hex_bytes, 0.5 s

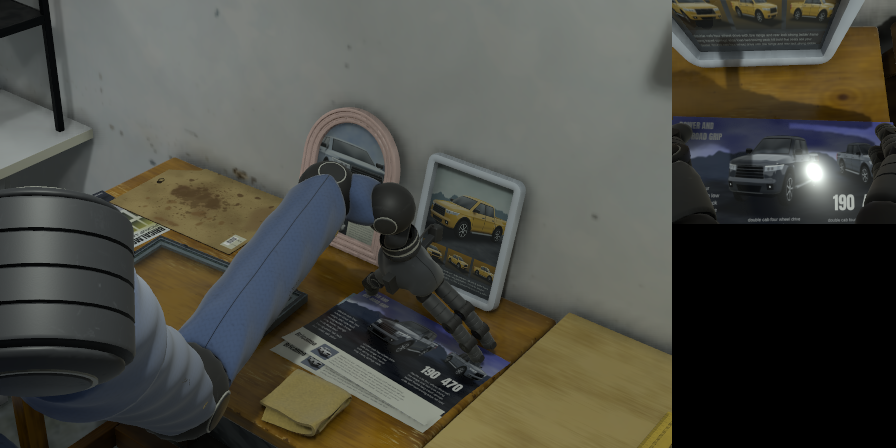R 159 1079 1470, 27 94 22, 70 -3 -71, 152, tips 0 -119 157, 15 118 160, -15 118 160. Camera 1064, 1 52 85, 100 -1 0

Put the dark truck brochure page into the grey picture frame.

7E87FF833800800800000800800800800800800800800800
